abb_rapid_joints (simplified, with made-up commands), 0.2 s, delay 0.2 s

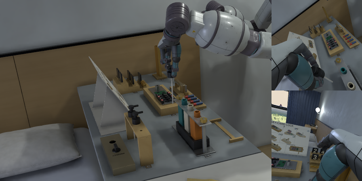R joints 22 38 -19 131 23 -61 47, 612 -135 272, 37 40 -84, 92 0 40, 119, tips 21 -14 152, 30 130 154, 6 130 154. L joints 57 45 -11 68 78 -100 -64, 726 520 305, 2 0 -100, -40 92 0, 15, tips 22 -33 153, 23 -81 155, 9 -56 79. Torso joints 557. Camera 758 1831 737, 8 -93 -36, -99 -5 -10
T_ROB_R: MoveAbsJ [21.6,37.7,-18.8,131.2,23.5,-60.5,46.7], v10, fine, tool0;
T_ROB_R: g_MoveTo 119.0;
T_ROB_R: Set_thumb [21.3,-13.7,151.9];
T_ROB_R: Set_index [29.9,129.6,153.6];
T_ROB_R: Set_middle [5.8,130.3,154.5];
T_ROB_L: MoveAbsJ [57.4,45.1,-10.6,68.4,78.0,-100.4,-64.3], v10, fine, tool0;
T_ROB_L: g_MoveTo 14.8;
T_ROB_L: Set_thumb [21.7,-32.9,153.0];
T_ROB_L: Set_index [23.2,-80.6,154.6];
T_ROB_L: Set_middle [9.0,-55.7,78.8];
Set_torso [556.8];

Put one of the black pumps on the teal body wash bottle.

T_ROB_R: Set_thumb [21.2,-13.5,151.9];
T_ROB_R: Set_index [30.0,129.5,153.6];
T_ROB_R: Set_middle [5.7,130.2,154.5];
T_ROB_L: MoveAbsJ [66.3,48.2,-30.2,64.6,94.0,-111.1,-88.8], v400, fine, tool0;
T_ROB_L: g_MoveTo 0.0;
T_ROB_L: Set_thumb [23.1,-45.9,150.0];
T_ROB_L: Set_index [24.9,-68.9,151.5];
T_ROB_L: Set_middle [9.0,-55.8,78.7];
